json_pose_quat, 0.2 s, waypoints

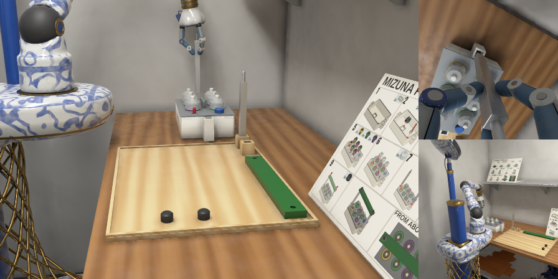R 514 346 248, 16 5 -99, 98 -10 15, 16, tips 0 -14 146, 15 9 146, -13 8 146. Base. Camera 315 -1283 394, 14 95 -28, 99 -15 0
{"arm": {"position": [0.514, 0.346, 0.248], "rotation": [0.033, 0.739, 0.669, 0.076], "gripper": 0.016, "thumb": [0.000, -0.014, 0.146], "index": [0.015, 0.009, 0.146], "middle": [-0.013, 0.008, 0.146]}, "base": [0.000, 0.000, 0.000]}

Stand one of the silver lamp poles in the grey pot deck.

{"arm": {"position": [0.514, 0.346, 0.246], "rotation": [0.033, 0.739, 0.669, 0.077], "gripper": 0.001, "thumb": [0.000, -0.005, 0.141], "index": [-0.005, 0.001, 0.135], "middle": [0.006, 0.000, 0.136]}}
